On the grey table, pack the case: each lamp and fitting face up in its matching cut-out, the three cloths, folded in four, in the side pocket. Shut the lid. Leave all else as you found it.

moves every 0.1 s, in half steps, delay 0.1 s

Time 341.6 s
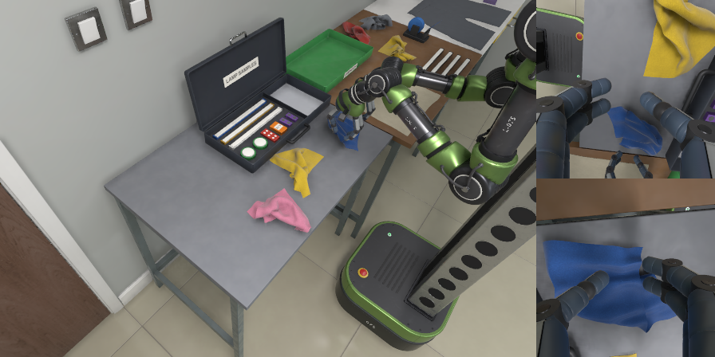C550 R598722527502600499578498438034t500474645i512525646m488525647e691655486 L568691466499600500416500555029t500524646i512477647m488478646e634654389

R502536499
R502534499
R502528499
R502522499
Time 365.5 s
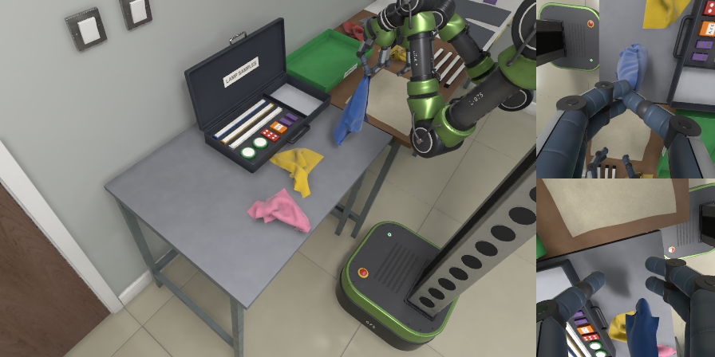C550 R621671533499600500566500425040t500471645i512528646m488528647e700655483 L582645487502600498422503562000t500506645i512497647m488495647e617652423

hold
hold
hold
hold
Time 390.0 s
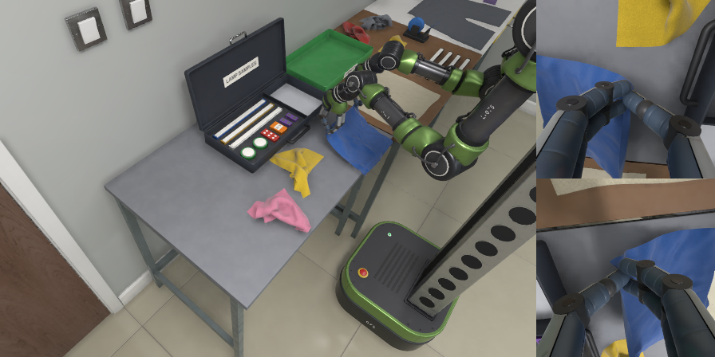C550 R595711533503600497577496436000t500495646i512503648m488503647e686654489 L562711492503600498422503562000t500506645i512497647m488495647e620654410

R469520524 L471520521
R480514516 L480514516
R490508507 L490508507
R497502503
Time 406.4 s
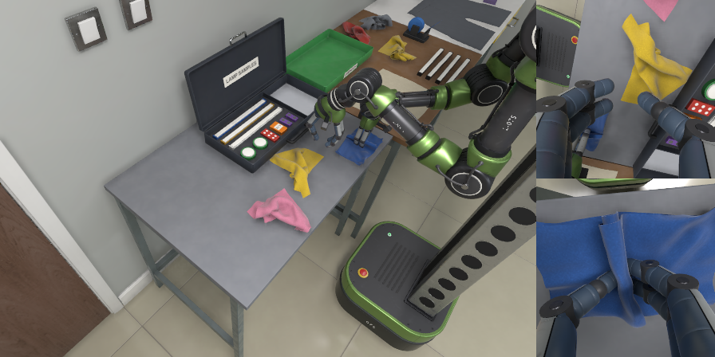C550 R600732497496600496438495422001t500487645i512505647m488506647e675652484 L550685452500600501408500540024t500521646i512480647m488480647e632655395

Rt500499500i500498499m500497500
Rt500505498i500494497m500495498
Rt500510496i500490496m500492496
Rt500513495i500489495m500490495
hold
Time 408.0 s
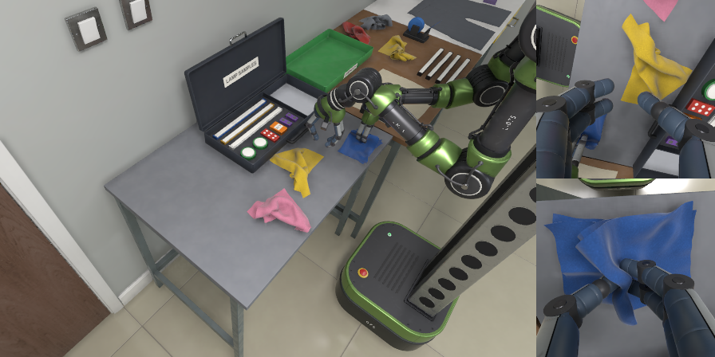C550 R601723498496600496441494419000t500489645i512503647m488504647e678653484 L550685452500600501408500540024t500521646i512480647m488480647e632655395

R500444508503474497500
R500444513503466497500
R500442515506460498500
R500442515506456498500
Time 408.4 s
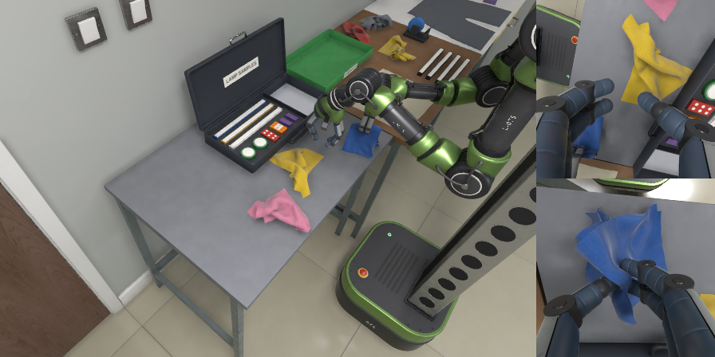C550 R600714499499600497457497410000t500489645i512503647m488504647e680654484 L550685452500600501408500540024t500521646i512480647m488480647e632655395

R498442515506454498500
R497448518506454498500
R494454521506454500500
R492462521507454502500
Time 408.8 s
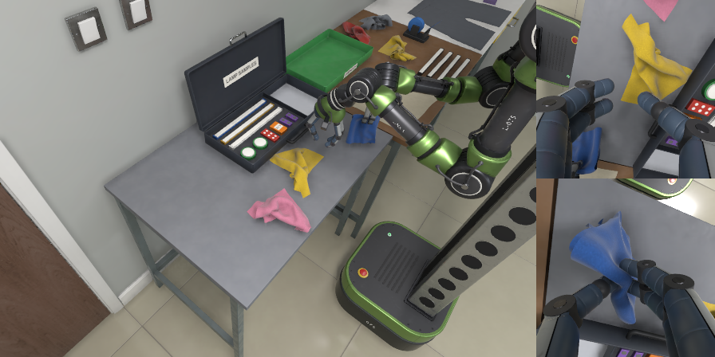C550 R599705502500600500484500401000t500489645i512503647m488504647e683654484 L550685452500600501408500540024t500521646i512480647m488480647e632655395

R490466524509456502500
R490470524509456504500
R491470526507456504500
R491472526507454504500
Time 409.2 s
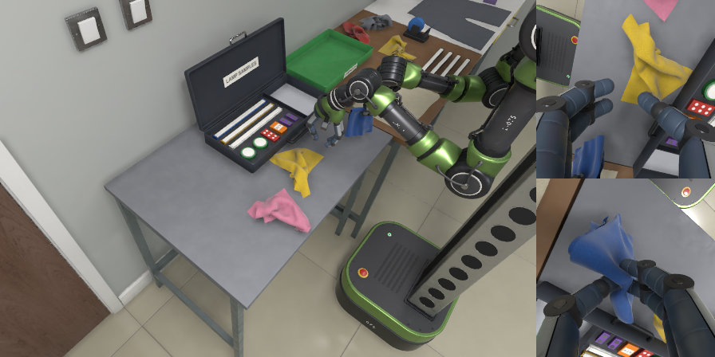C550 R597699507498600504510505401000t500489645i512503647m488504647e686655484 L550685452500600501408500540024t500521646i512480647m488480647e632655395

R491470526507454504500
R488470524507454504500
R490470524507456504500
R488472524509456504500
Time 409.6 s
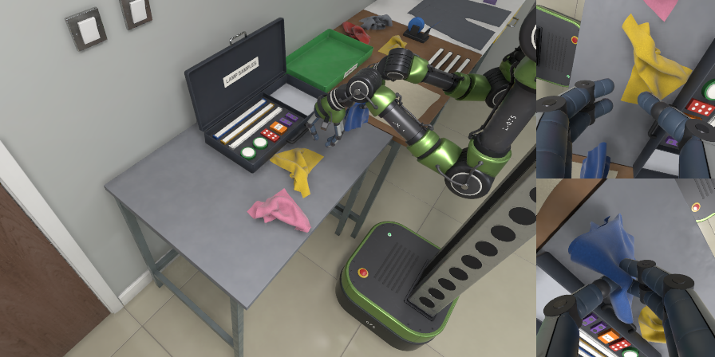C550 R595694511495600508537509408000t500489645i512503647m488504647e690655485 L550685452500600501408500540024t500521646i512480647m488480647e632655395

R490472524509456504500
R489470526507456504500
R491472526507456504500
R490472524507456504500
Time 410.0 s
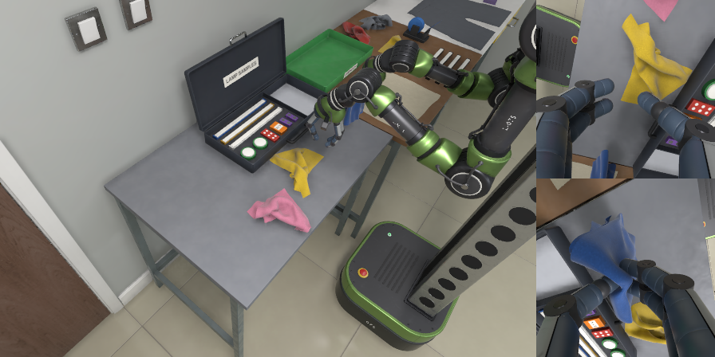C550 R593689516491599510560514421000t500489645i512503647m488504647e692655485 L550685452500600501408500540024t500521646i512480647m488480647e632655395

R492476521507462504500
R494480516505472503500
R496486509502482501500
R499492504502490501500
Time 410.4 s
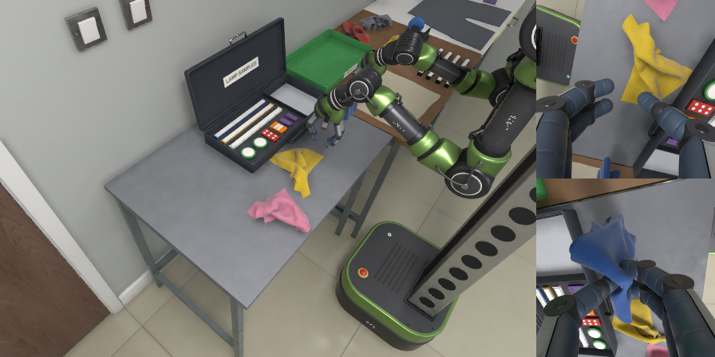C550 R591686519487599511573517434000t500489645i512503647m488503647e693655485 L550685452500600501408500540024t500521646i512480647m488480647e632655395

hold
hold
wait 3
R504500499
hold
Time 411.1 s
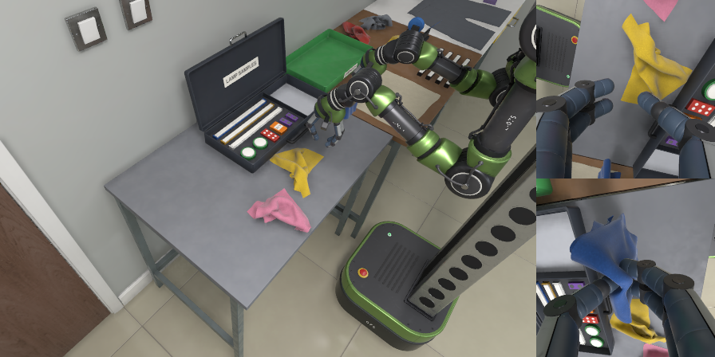C550 R591686519487598512575518436000t500489645i512503647m488503647e694655485 L550685452500600501408500540024t500521646i512480647m488480647e632655395

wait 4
L502498499
R501498498
Re496508501 Le497510503
Re494516502 Le495516504
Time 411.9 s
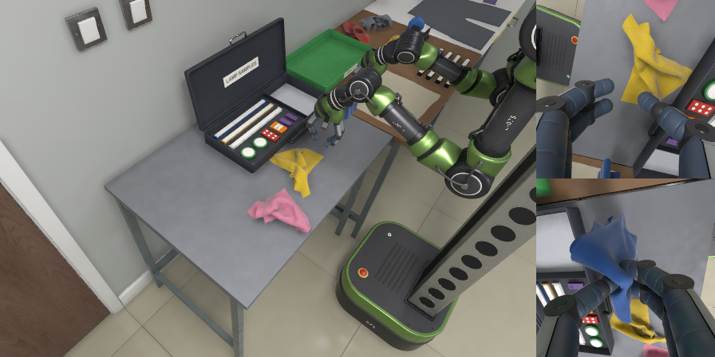C550 R591686519487598512575518436000t500489645i512503647m488503647e694655485 L550685452500600501408500540024t500521646i512480647m488480647e632655395

R502498499e492522502 L502498499e493524506
Re490526503 L502496499e492528507
Re488532503 Le488532508
Re486536502 Le486538510
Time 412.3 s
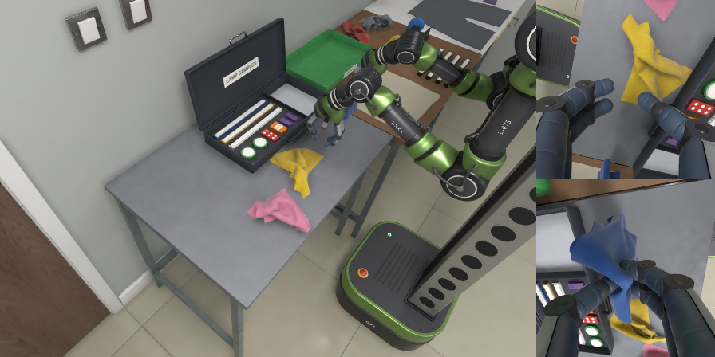C550 R591686519487598512575518436000t500489645i512503647m488503647e693660485 L550685452500600501408499540024t500521646i512480647m488480647e631660396

R502496499e484540503 Le484542511
Re480544504 Le483546513
Re478546504 Le480548516
Re476548505 Le478550517
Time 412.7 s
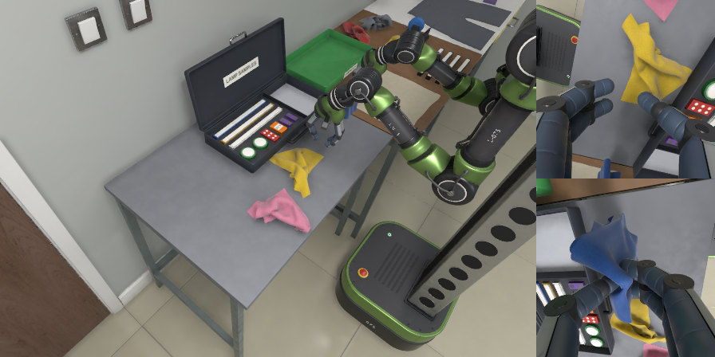C550 R591685519487598512575518436000t500489645i512503647m488503647e690667486 L550685452500600501408499540024t500521646i512480647m488480647e629667398

Re474548505 Le476550517
Re473548506 Le475550520
Re473548506 Le473550521
Re471548507 Le471550521
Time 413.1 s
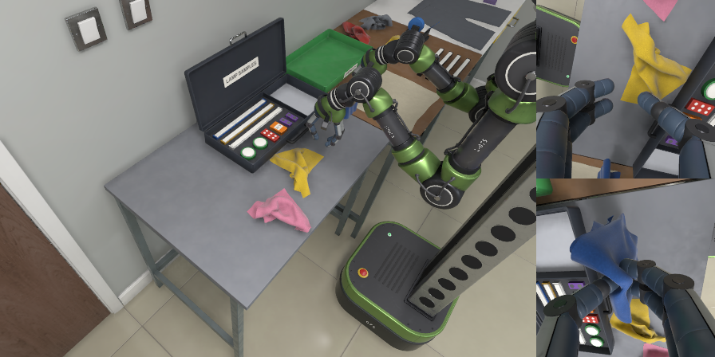C550 R591685519487598512575518436000t500489645i512503647m488503647e686676486 L550685452500600501408499540024t500521646i512480647m488480647e625676401

Re469548507 Le469550524
Re467548508 Le467550524
Re465546508 Le466548527
Re465546508 Le466546527
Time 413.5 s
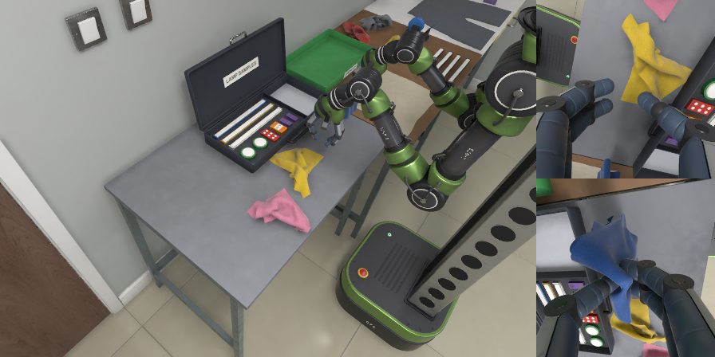C550 R591685519487598512575518436000t500489645i512503647m488503647e681684487 L550685452500600501408499540024t500521646i512480647m488480647e619685405

R502500499e465544508 Le464546527
Re463544509 Le462544528
Re465540508 Le466540527
Re469532507 L502500499e469534524
